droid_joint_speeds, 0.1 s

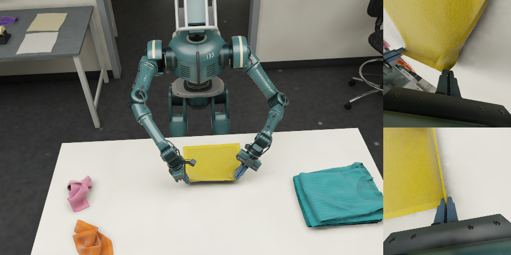R joints 88 14 -116 51 -54 59 -65, 599 -78 844, 0 34 -94, 100 0 0, 3. L joints 43 36 -44 81 75 -56 -172, 594 156 850, 41 -58 -71, 35 81 -47, 3. Torso joints 385. Base. Camera 1670 -32 2281, -70 -1 -71, 3 100 -4

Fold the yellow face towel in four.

[-0.04, -0.05, 0.02, -0.12, 0.01, 0.03, -0.06, 1.00, 0.12, 0.05, -0.22, -0.07, 0.14, 0.14, -0.03, 0.99, -0.001, 0.000, 0.000, 0.00]
